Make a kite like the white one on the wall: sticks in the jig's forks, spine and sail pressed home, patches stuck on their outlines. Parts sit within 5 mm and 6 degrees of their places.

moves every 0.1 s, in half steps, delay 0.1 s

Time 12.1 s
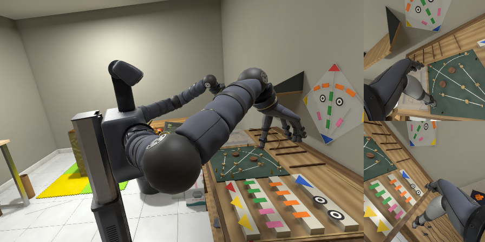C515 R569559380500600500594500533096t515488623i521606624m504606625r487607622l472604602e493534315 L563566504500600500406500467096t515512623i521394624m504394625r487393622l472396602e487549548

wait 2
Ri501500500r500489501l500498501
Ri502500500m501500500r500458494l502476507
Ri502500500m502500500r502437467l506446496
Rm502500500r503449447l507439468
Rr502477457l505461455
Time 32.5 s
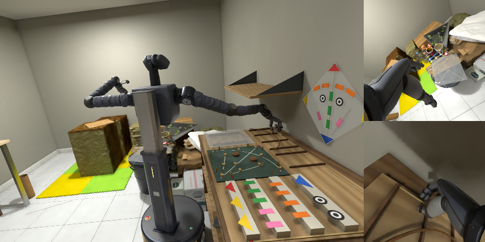C515 R677638597499599490600500494020t515529624i524565625m506564625r490540566l478539560e581577569 L361552681501600500489500401096t515512623i521394624m504394625r487393622l472396602e320538595

hold
R500502500t500505500i500496500m500495500
R500498500
R500498500t500506500m500495500
Rt500505500i500501500m500495500
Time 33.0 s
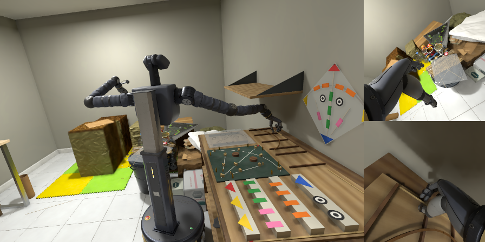C515 R677638597499599490600501494015t515532625i524563625m506561625r490540566l478539560e581577569 L361552681500600500489500401096t515512623i521394624m504394625r487393622l472396602e320538595

Rt500505500i500502500m500495500
Rt500505500m500495500
Rt500505500m500495500
Rt500505500m500495500
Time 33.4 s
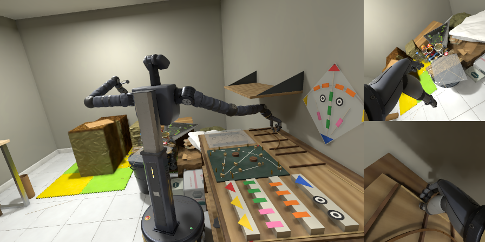C515 R677638597499599490600500494006t515538625i524564625m506555625r490540566l478539560e581577568 L361552681500600500489500401096t515512623i521394624m504394625r487393622l472396602e320538595

Rt500503499i500497500m500499499r500500499
Rt500505497i499496499m500498498r500500497l501500497
hold
Rt500506498i500496499m500495498r500500497
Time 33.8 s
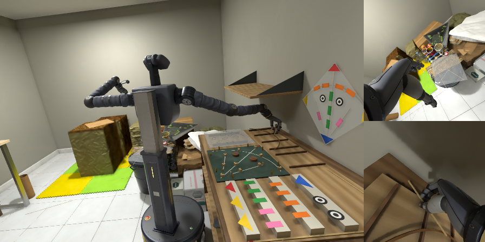C515 R677638597499599490600500494003t515540624i524563625m506554626r490540565l478539559e581577568 L361552681500600500489500401096t515512623i521394624m504394625r487393622l472396602e320538595

Rr500500497l500500498
Ri500498500l500500498
Rr500501497l500501498
hold
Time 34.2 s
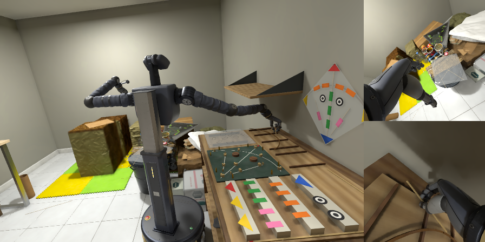C515 R677638597499599490600500494002t515540624i524561625m507553626r490540561l479539556e581577568 L361552681500600500489500401096t515512623i521394624m504394625r487393622l472396602e320538595

hold
R500488500
R499474498
R498456497
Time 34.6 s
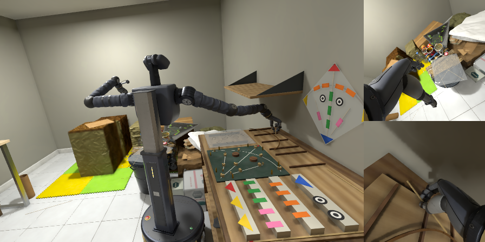C515 R677637598499599490600500494002t515540624i523561625m507553626r490541560l478540554e581577568 L361552681500600500489500401096t515512623i521394624m504394625r487393622l472396602e320538595

R494444490500502500500
R474452464500510500500
R454472437500516500500
R442490421503520501500
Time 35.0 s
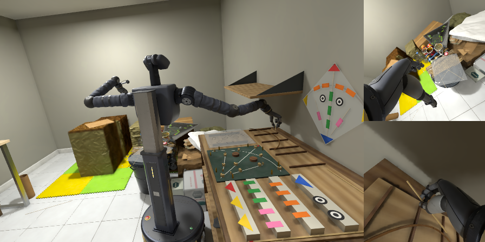C515 R675627594499599490600500491002t515541624i523561625m507553626r490541560l478540554e582578559 L361552681500600500489500401096t515512623i521394624m504394625r487393622l472396602e320538595

R438496418503522501500
R436500419501522502500e472506401
R438500418501522502500
R437500416503524501500
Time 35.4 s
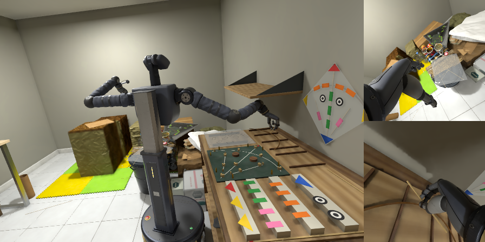C515 R662626578498600491597500477002t515541624i523561625m507553626r490541560l478540554e576581535 L361552681500600500489500401096t515512623i521394624m504394625r487393622l472396602e320538595

R438500414503524501500
R438502414500524500500
R438502414500524500500
R438502414503524501500e438524446
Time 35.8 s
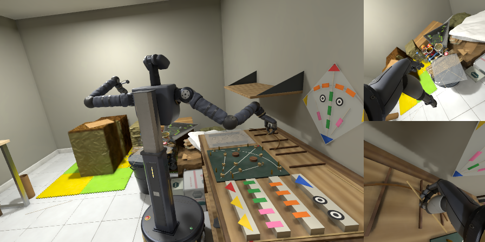C515 R647625558497600493591500459002t515541624i523561625m507553626r490541560l478540554e563588517 L361552681500600500489500401096t515512623i521394624m504394625r487393622l472396602e320538595

R438500414503522501500e437520449
R439502415500522500500e436520454
R437502416500524500500e433520458
R437502416500524500500e431516462
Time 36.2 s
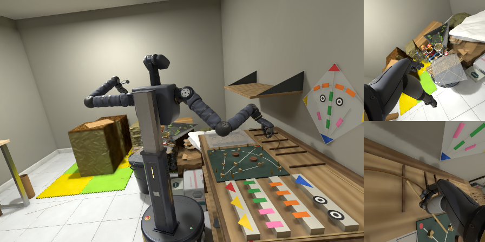C515 R635625543497600495584500446002t515541624i523561625m507553626r490541560l478540554e552592509 L361552681500600500489500401096t515512623i521394624m504394625r487393622l472396602e320538595

R437500416500522500500e430514464
R438500418502522499500e430510467
R438500418502522499500t499506498i500499500m499494497r500501499l500500499e429508470
R438500418500522500500e428504473
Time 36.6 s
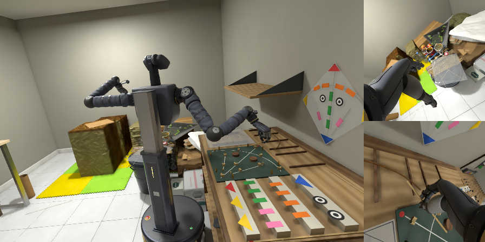C515 R621625525497600497574500433002t515541624i523561625m507553626r490541560l478540554e537595501 L361552681500600500489500401096t515512623i521394624m504394625r487393622l472396602e320538595

R438502418500522500500e429502477
R438500418502522499500e428500480
R438500418502522499500e427500483
R438500418502522499500e429498486
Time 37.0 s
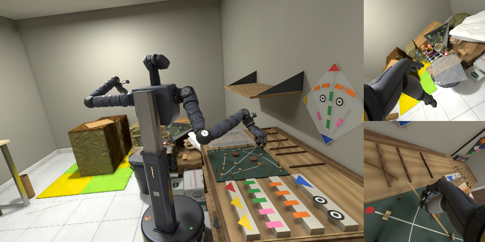C515 R608625508498600499562500422002t515540624i524561625m506553625r490542559l478540553e521595496 L361552681500600500489500401096t515512623i521394624m504394625r487393622l472396602e320538595

R438500418500522500500e431494489
R438500418499522498500e433492493
R438500418499522498500e434492495
R438500418501522497500e438492497
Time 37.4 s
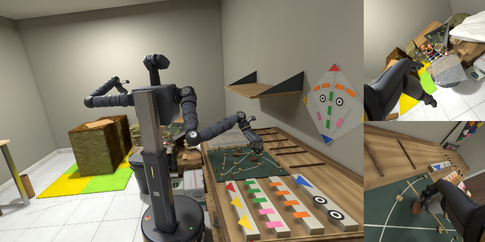C515 R595625490499600499549500413002t515540624i524561625m506553625r490542559l478540553e506594494 L361552681500600500489500401096t515512623i521394624m504394625r487393622l472396602e320538595

R440502422502522499500e444492500
R453518440500518500500e457498506
R469530460500512500500
R487524482
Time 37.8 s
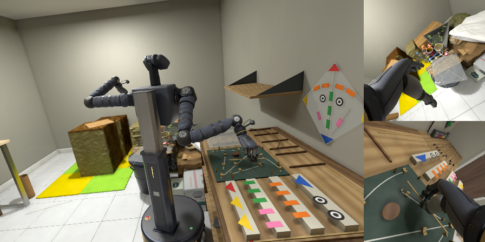C515 R582627473500600500534500406002t515540624i524561625m506553625r490542559l478540553e493593495 L361552681501600500489500401096t515512623i521394624m504394625r487393622l472396602e320538595

R497510495
hold
hold
R501500502500498500500
R501500502499494498500
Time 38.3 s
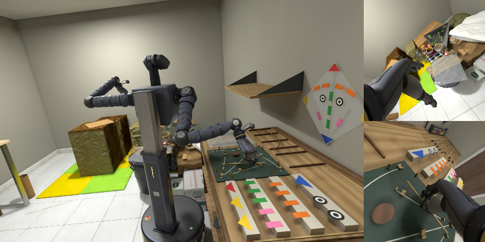C515 R581630472500600500533500405002t515540624i524561625m506553625r490542559l478540553e492594495 L361552681500600500489500401096t515512623i521394624m504394625r487393622l472396602e320538595

R500500500499490498500
R500500500500488500500
R500500500502486499500
R500498500501484497500e484504509
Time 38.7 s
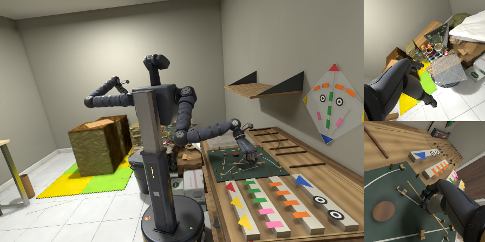C515 R581630472500600500539500408002t515540624i524561625m506553625r490542559l478540553e490593495 L361552681500600500489500401096t515512623i521394624m504394625r487393622l472396602e320538595

R500498500501482497500e485510514
R501500502501484497500
R500500500499484498500
R500500500499484498500
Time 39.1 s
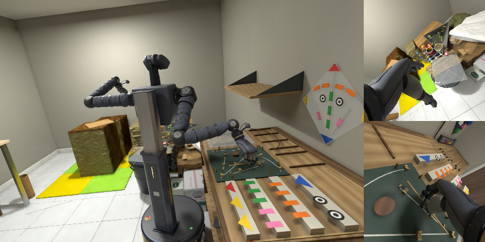C515 R581629472502600501551500414002t515540624i524561625m506553625r490542559l478540553e486593497 L361552681500600500489500401096t515512623i521394624m504394625r487393622l472396602e320538595

R498502501501484497500
R500500500501484497500
R501498502501484497500
R500500500499488498500
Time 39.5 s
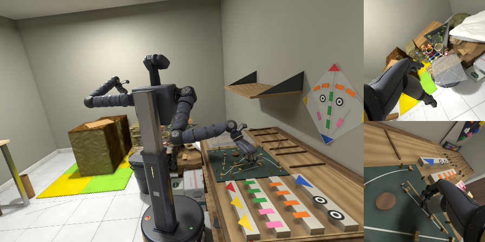C515 R581629472504600501561499421002t515540624i524561625m506553625r490542559l478540553e483591496 L361552681500600500489500401096t515512623i521394624m504394625r487393622l472396602e320538595

R500502500500492500500
hold
R500500500500498500500
hold
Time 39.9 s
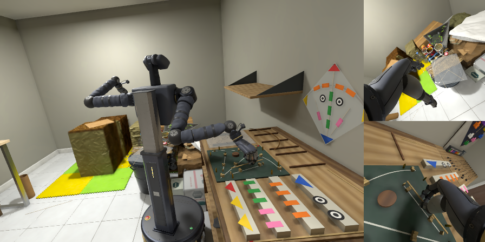C515 R581630472504600501565499424002t515540624i524561625m506553625r490542559l478540553e483591496 L361552681500600500489500401096t515512623i521394624m504394625r487393622l472396602e320538595

hold
Re505522516
Re512548537
R501500502e520562551
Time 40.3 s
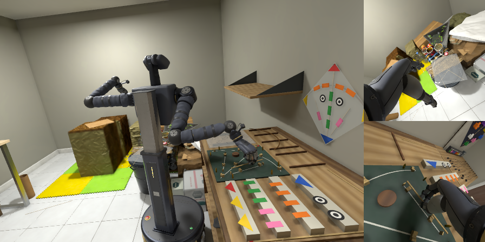C515 R581630472504600501565498424002t515540624i524561625m506553625r490542559l478540553e483596500 L361552681500600500489500401096t515512623i521394624m504394625r487393622l472396602e320538595

Re526564556
Re533560560
Re536556560
Re540552560
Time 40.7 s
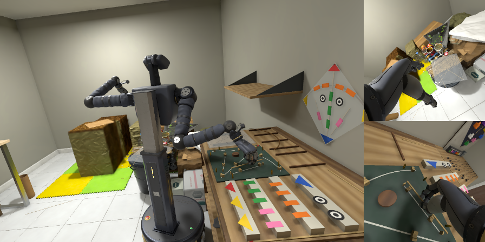C515 R581629473504600502565498424002t515540624i524561625m506553625r490542559l478540553e488605509 L361552681500600500489500401096t515512623i521394624m504394625r487393622l472396602e320538595

Re545548561
Re551542563
Re552534560
Re535520540
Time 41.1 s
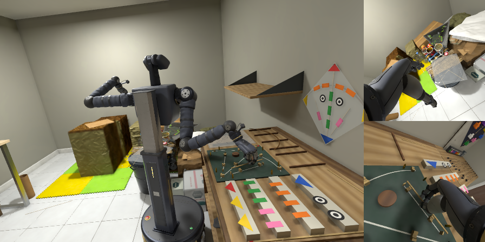C515 R581629473504600502565499424002t515540624i524561625m506553625r490542559l478540553e497616522 L361552681500600500489500401096t515512623i521394624m504394625r487393622l472396602e320538595

hold
hold
hold
hold
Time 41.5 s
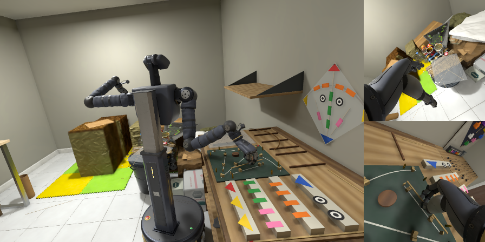C515 R581630473504600501565498424002t515540624i524561625m506553625r490542559l478540553e502618527 L361552681500600500489500401096t515512623i521394624m504394625r487393622l472396602e320538595

R500512500
R500522500502498499500
R500524500
R499518498
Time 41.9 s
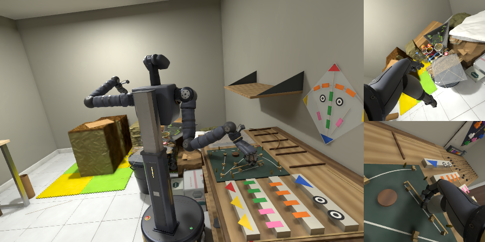C515 R581632473504600502565499424002t515540624i524561625m506553625r490542559l478540553e501618528 L361552681500600500489500401096t515512623i521394624m504394625r487393622l472396602e320538595

R500512500
R500508500
R500506500
hold
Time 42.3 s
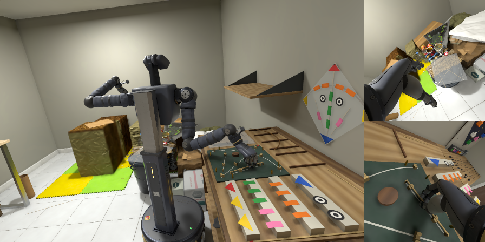C515 R581635472504600502566499425002t515540624i524561625m506553625r490542559l478540553e500619529 L361552681500600500489500401096t515512623i521394624m504394625r487393622l472396602e320538595

hold
Rt499504499m500496498
Rt500501500i500499500m500499500
Rt500499500i500501500m500501500
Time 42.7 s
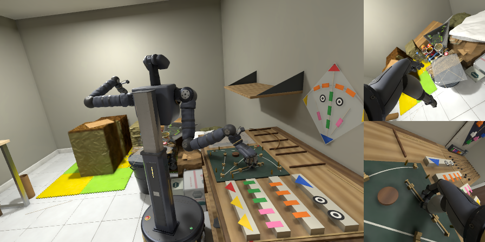C515 R581635472504600502566499425002t515540624i524561625m506553625r490542559l478540553e500619529 L361552681500600500489500401096t515512623i521394624m504394625r487393622l472396602e320538595

Rt500498500i500503500m500502500
Rt500497500i500504500m500503500
Rt500496500i500505500m500504500
Rt500492500i500505500m500509500r500499503l500500502
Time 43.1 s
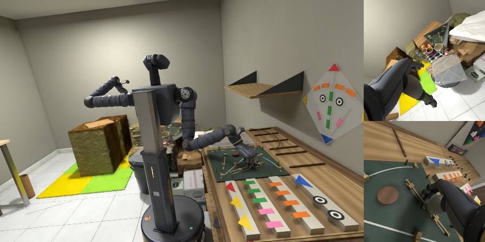C515 R581635472504600502566499425008t515537625i524565626m506556625r490542559l478540553e500619529 L361552681500600500489500401096t515512623i521394624m504394625r487393622l472396602e320538595

Rt500493500i500501500m500508500r500499505l500500503
Ri500498500l500500503
Ri500497500r500499504
Rt500499500r500500502l500500502
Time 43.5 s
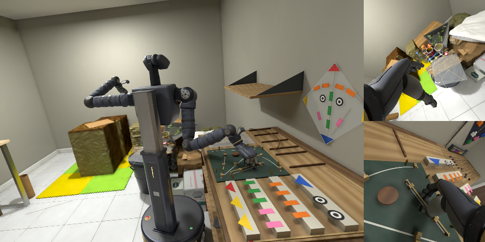C515 R581635472504600502566499425020t515530625i524566626m506564625r490541563l478540556e500619529 L361552681500600500489500401096t515512623i521394624m504394625r487393622l472396602e320538595

Ri500499500r500500502
Rl501499502
Rl501499502
R500498500l501499501
R500492500
R500482500
R500474500
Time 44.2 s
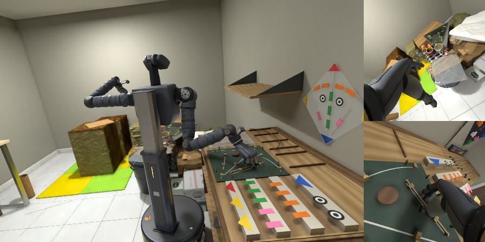C515 R581634472504600502566499425020t515530625i524565626m506564625r490541566l479539559e500619529 L361552681500600500489500401096t515512623i521394624m504394625r487393622l472396602e320538595

R500470500
R500470500
R502472499
R502480499
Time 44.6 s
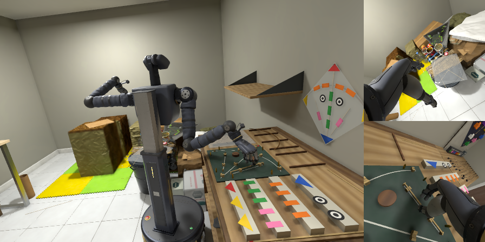C515 R581629472504600502566499425020t515530625i524565626m506564625r490541566l479539559e502618526 L361552681500600500489500401096t515512623i521394624m504394625r487393622l472396602e320538595

hold
hold
hold
R517502520500494500500
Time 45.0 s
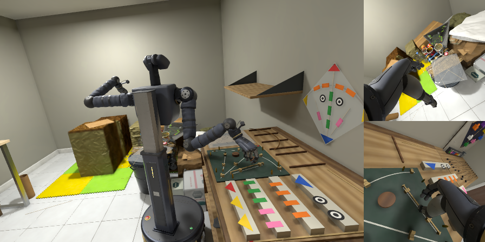C515 R581626472504600502566499425020t515530625i524565626m506564625r490541566l479539559e502617525 L361552681500600500489500401096t515512623i521394624m504394625r487393622l472396602e320538595

R535502544500488500500
R555500565498484501500
R565500578498482501500
R571500586500478500500
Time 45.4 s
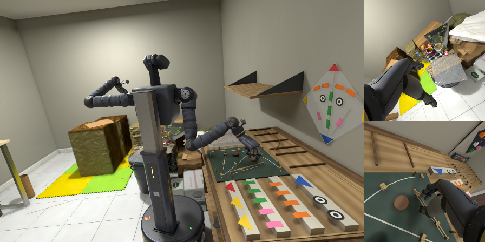C515 R589626482504600502572498431020t515530625i524565626m506564625r490541566l479539559e505618526 L361552681500600500489500401096t515512623i521394624m504394625r487393622l472396602e320538595

R571500586500478500500
R570500584500478500500
R570500584500478500500
R571500586500478500500
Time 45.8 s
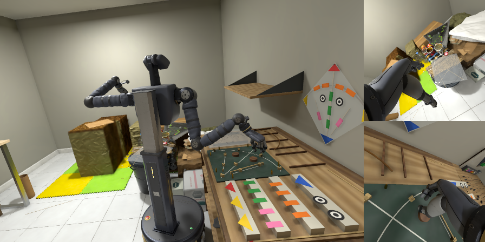C515 R604626501503600502582498443020t515530625i524565626m506564625r490541566l479539559e514619529 L361552681500600500489500401096t515512623i521394624m504394625r487393622l472396602e320538595

R571500586498478501500
R570500587500478500500
R569502585500478500500
R569502585500478500500
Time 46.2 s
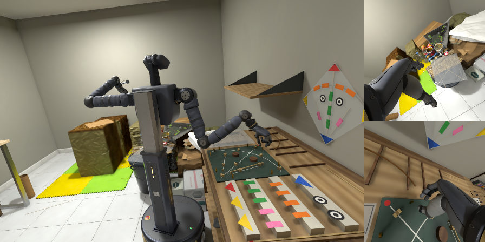C515 R619626519502600502590499457020t515530625i524565626m506564625r490541566l479539559e526618533 L361552681500600500489500401096t515512623i521394624m504394625r487393622l472396602e320538595

R570500584500478500500
R570500584500478500500
R571500586500478500500
R570500587500478500500
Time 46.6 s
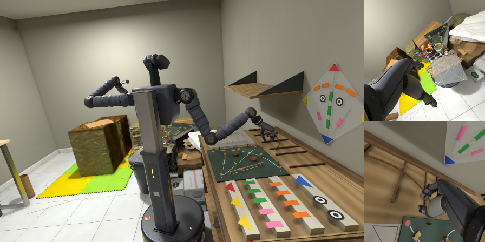C515 R635627537501600501596499473020t515530625i524565626m506564625r490541566l479539559e538616537 L361552681501600500489500401096t515512623i521394624m504394625r487393622l472396602e320538595

R569500585500478500500
R569500585500478500500
R570500584500478500500
R570500584500478500500
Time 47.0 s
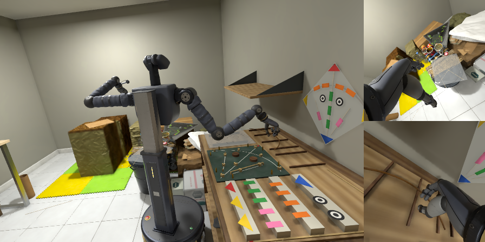C515 R650627555500600501599500489020t515530625i524565626m506564625r490541566l479539559e551610543 L361552681501600500489500401096t515512623i521394624m504394625r487393622l472396602e320538595

R566500580500480500500
R552506565499484498500
R536514546501488497500
R519512524
